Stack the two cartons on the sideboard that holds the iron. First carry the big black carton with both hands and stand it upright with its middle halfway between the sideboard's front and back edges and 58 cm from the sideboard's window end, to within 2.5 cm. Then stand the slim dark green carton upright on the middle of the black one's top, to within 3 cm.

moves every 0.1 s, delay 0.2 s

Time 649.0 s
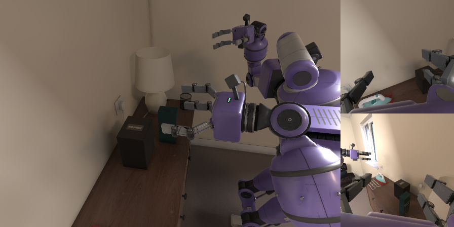C537 R562572481419509443445520581128e635646533 L501573348409518539539500592128e581619267

hold
R501497500 L501497500
R501491500e502491500 L501490500e495497503
R502483500500500501500e505483499 L502481499500500501500e493492505
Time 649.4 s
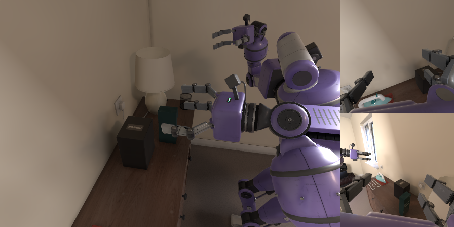C537 R562572481419509443445520581128e635646533 L501573348409518539539500592128e581619267

R502476499e505477500 L502475500e494485504
R502473499500500501500e504474501 L502474500e495480503
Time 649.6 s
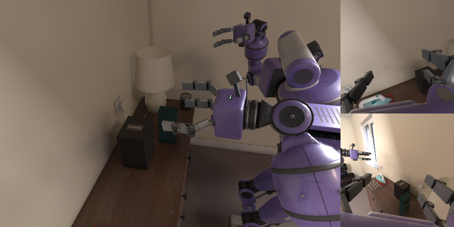C537 R562569481419509443445520581128e635644534 L502570348409517539539500592128e580619268

R502474500e504474500 L501473499500500501500e497479503
R501478501e505478499 L501477499e500481502
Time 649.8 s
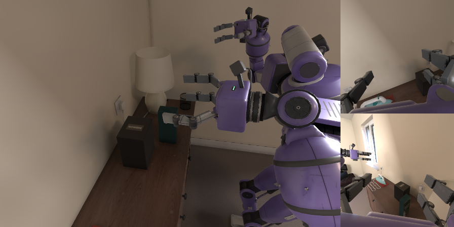C537 R563563480419508442445519581128e636639534 L502564348409517539539501592128e579615269

R501480500e505479498 L501480500e502482502
R501481499e506480497 L501481500e503481502
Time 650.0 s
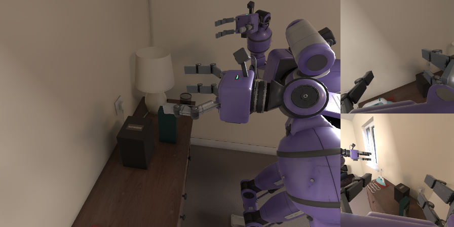C537 R563558480419508442444519581128e637633534 L503558348409516539539501592128e578610270

R501481500e507480497 L501480500e504481502
R500480500e507479497 L500480500e504481502
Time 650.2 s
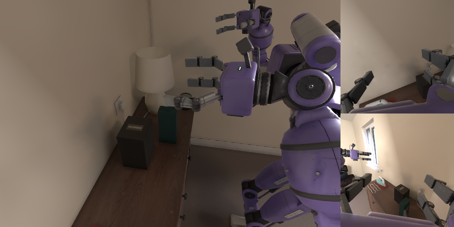C537 R564553480419508442444519581128e638628534 L503553348409516539539501592128e578606270

R499481500e509477497 L499481500e505481503
R497486501e511480496 L498486500500500499500e506484503
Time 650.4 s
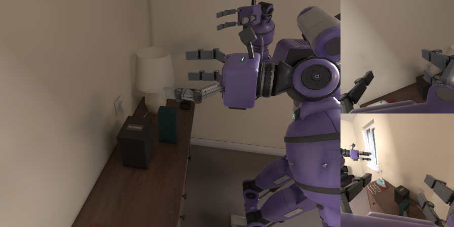C537 R564549480419507442444519581128e640624533 L503549348409516539539501592128e579602270

R496494502500500498500e512486495 L496496501500500498500e506491504
R495501501e508493497 L495504501e502499504
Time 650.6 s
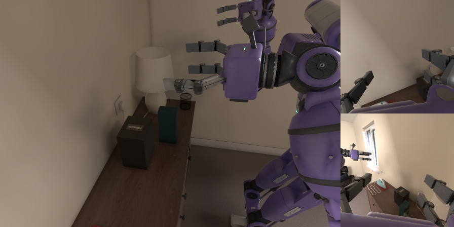C537 R563544480419508442444519581128e641619532 L503544348409516539539501592128e580597271

R496503501500501499500e504498499 L497505501500500499500
hold
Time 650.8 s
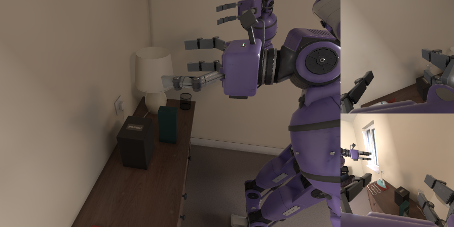C537 R563543481419508442444520581128e644615531 L502544348409517539539501592128e581595272

R502496499
hold
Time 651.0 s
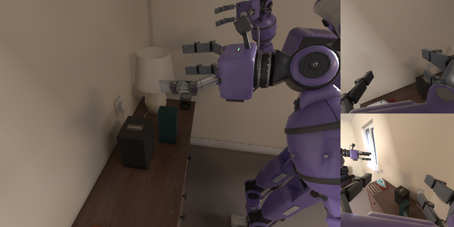C537 R561545481419509442445521581128e645615531 L501546348410518539539500592128e581596272

R500500499500500500492 L500500500500500500492
R494506498501501498500 L498507503500500498500
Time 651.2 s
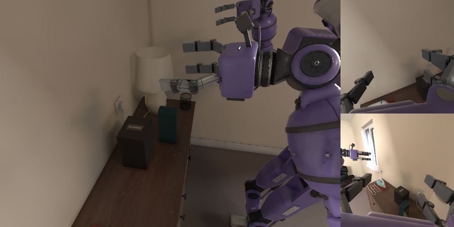C537 R562544481419509443445520581128e645615531 L501545348410518539539500592128e581596272

R486514496501502496477 L496516507500500496476
R479522493502503494500 L495525512499500494500
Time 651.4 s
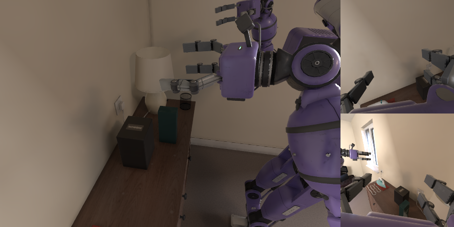C537 R561545481418510443445520581128e645615531 L501546348410518539539500592128e581596272

R473529491502504492460 L493533515499500492460
R469533489503505491461 L492539517499500491500
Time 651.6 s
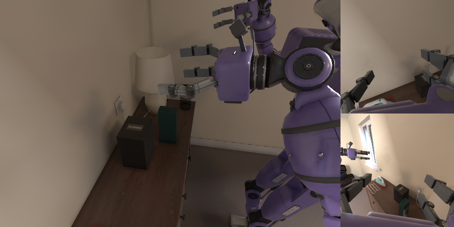C537 R557549479418513444448522582127e645614531 L500550350410522539539499592119e581596272

R466536488503506490460 L491542518499501491474
R465537488503506490476 L491543518499501490500
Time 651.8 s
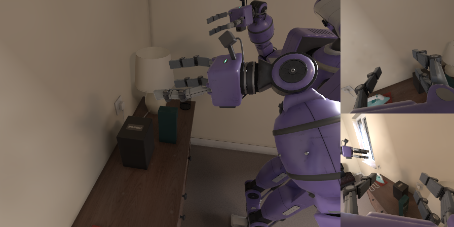C537 R551556477417520447452523584101e646612532 L498558354412528538539497592086e580596273

R466537489503506490478 L491543518499500490472
R466537489504506489500 L491543518499500490500
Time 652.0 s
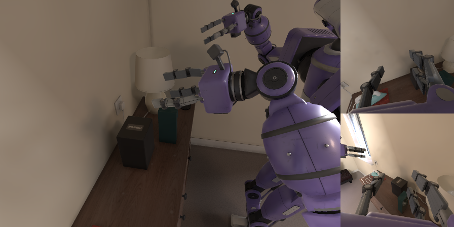C537 R543564474417528451457525587068e646609534 L496568358414535538539495592070e579598274

R465537489504506489477 L491543518498501490478
R465537489503506490500 L491543518499501490500
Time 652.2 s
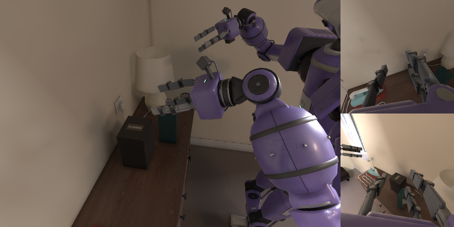C537 R536572472418535456463526589052e643603535 L494578362417541538538493592051e577599276

R465537489503506490483e462486500 L491543518499501490483
R466537489503506490500e455497495 L491543518499500490500
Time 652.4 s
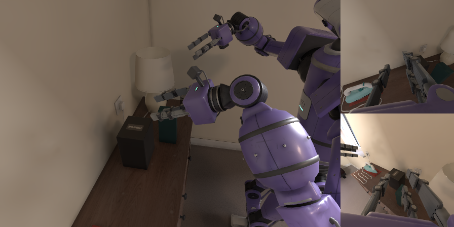C537 R528581469419543460469526592037e639596537 L492587366421548538538491592037e574602278

R465536488503506490488e451506491 L492543518499500490488
R465536488503506490500 L492542518499501490500
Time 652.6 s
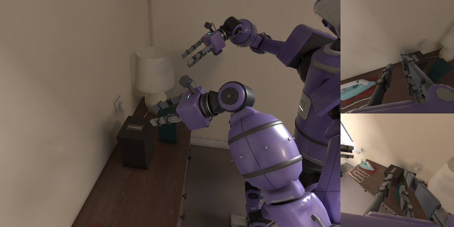C537 R520589467421550465475526593025e631593537 L490597370425554538538489592025e571605281

R465536488504506490493 L491542518499501490493
R465536488504506489500 L491542518499500490500
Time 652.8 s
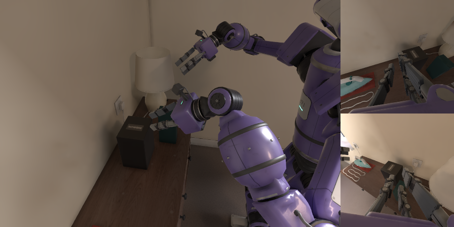C537 R512597464424557470481526595017e620594535 L488607374429560537537487592017e568608285

R465537488503506489497 L492544518499500490497
R465537488503505490500 L491543519499501490500
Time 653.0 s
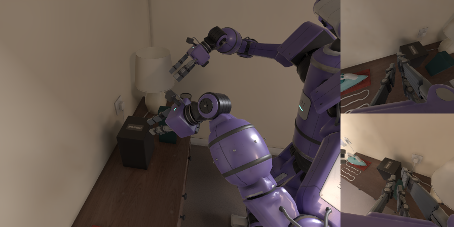C537 R505605461427564475488524596011e609597532 L486616378434566537536484592011e566611289

R466537488503505490500 L491542519499501490500
R465536488503506490500 L492542518499500491500
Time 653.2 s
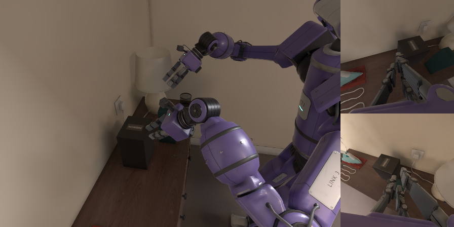C537 R497614459432570479494523597007e599600527 L484626382440571536535483592007e563615293

R466536488504506490493 L492542517499500491493
R469533488503505491500 L492537516499500491500
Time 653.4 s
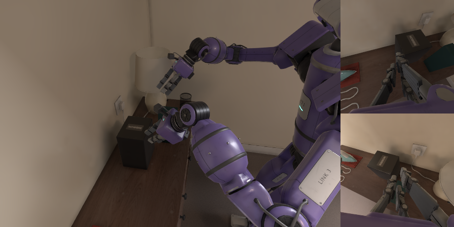C537 R490622456437576483499521598007e591603521 L482635386446576536534481592007e561618298

R474527490502504493500 L493531514499500493500
R481519493502504495500 L496524510499500495500
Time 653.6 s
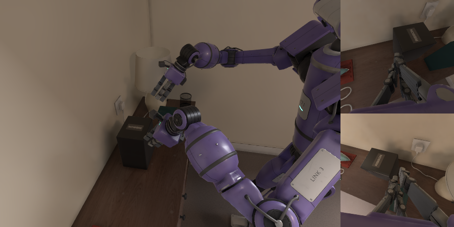C537 R483630454443581488505518598000e583605514 L480645390451580535533479592000e559621303

R487512496502503497500 L498515506500500496500
R494505498501501498500 L499506503
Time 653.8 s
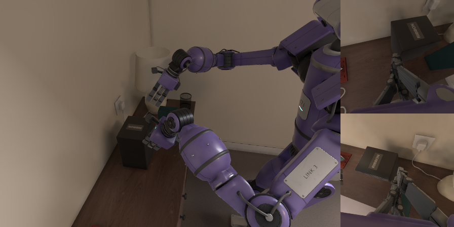C537 R477636452447584490508516598000e577606508 L479651393455583535531478592000e557623307

R498502499
hold
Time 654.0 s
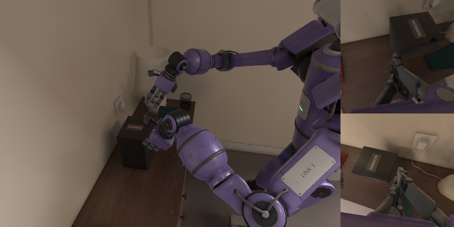C537 R475638451448585492510515598000e573606504 L478654394458584535531477592000e556624309

hold
hold
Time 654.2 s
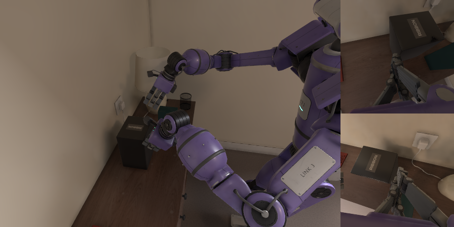C537 R475638451449586492510515598000e573606504 L478654394458584535531477592000e556624310

hold
R497506501 L493502501
R493514502 L485505503
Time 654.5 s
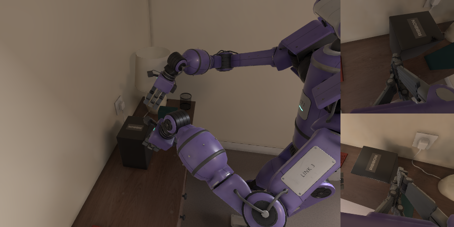C537 R475638451449585492510515598000e573606504 L478654394457584535531477592000e556624310

R488521502 L478507505
R485524501 L473507506
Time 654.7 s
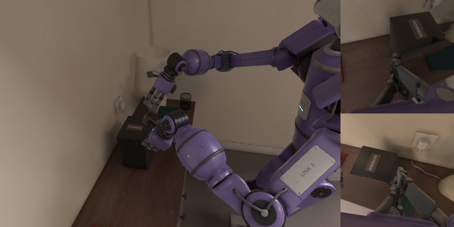C537 R474640451449585492510515598000e573606503 L476655394457584535531477592000e556624310

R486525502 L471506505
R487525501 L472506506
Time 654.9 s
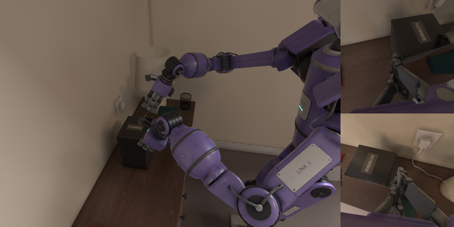C537 R471645452449586492510515598000e572608502 L471656396458584535531477592000e554623313

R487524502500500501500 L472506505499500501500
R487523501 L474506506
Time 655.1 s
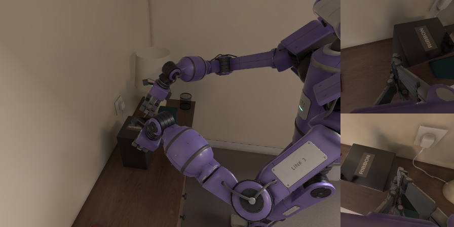C537 R468650452449586492510515598000e572609500 L464658397458584535531477592000e551623317

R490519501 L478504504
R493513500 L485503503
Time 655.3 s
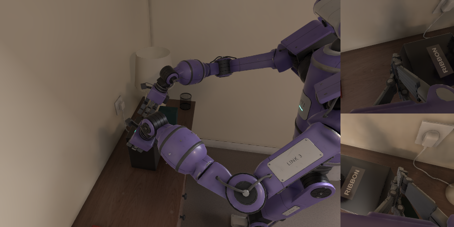C537 R465656452449585492510515598000e571611497 L458659398458584534531478592000e548621321

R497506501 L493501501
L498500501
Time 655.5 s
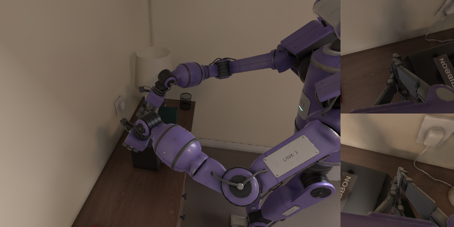C537 R463660452448585492510515598000e570612495 L454660399458584534531478592000e546620325

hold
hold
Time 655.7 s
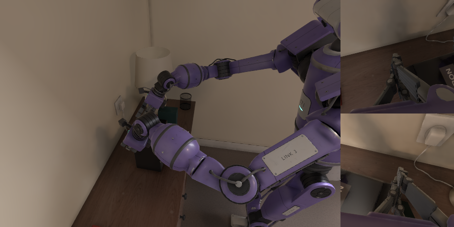C537 R462660452448585492510515598000e570613494 L453660399457584534531478592000e545619327

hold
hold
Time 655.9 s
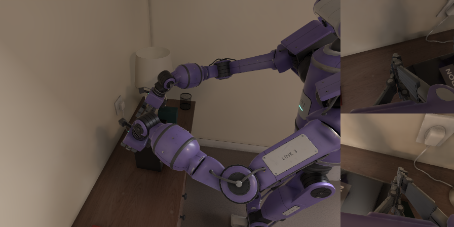C537 R462660453448585492510515598000e570613495 L453660399457584534531478592000e545619327

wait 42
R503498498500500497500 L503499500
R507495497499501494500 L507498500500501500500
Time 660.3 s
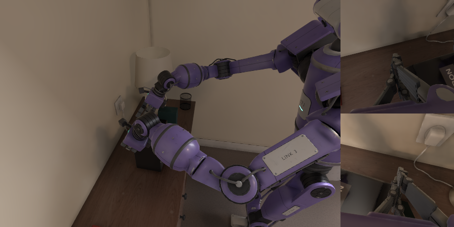C537 R462660453448585492510515598000e570613495 L453661399457584534531478592000e545620327

R510491495498501491500 L511497500
R513490494497502489500 L513496500500501500500
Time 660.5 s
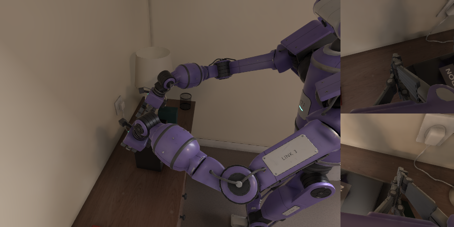C537 R463660452450586492510515598000e569613494 L453660399457584534531478592000e545620326

R515491493497502488500 L515496500500502499500
R517494493498501489500 L518497499500502499500
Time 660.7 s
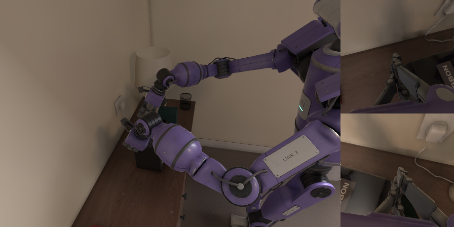C537 R465658451455589491512516598000e568611494 L456660399457584535532478592000e546620325

R520498493499501492500 L521498498
R522503493499501495500 L522499497
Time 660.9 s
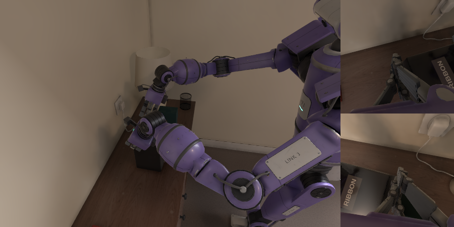C537 R468656450463592490516517597000e566609493 L459659399458584535533478592000e547620323

R520506495499500497500 L520500497
R515505497 L515499499
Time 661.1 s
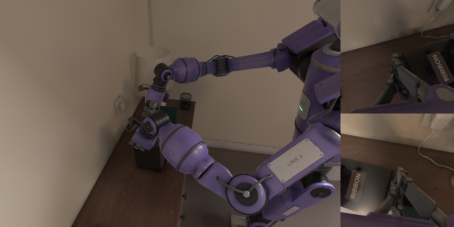C537 R472655448469594489517517597000e566608493 L463658399458584536534478592000e549621320

R508503499 L508500499
R503502500
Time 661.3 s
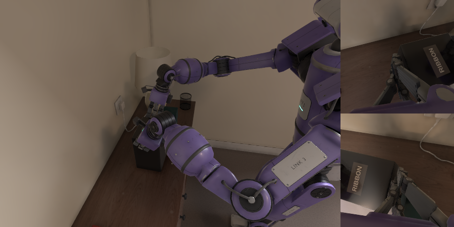C537 R477657447471595489518517597000e568610495 L468658398458584535534478592000e551623317

hold
hold
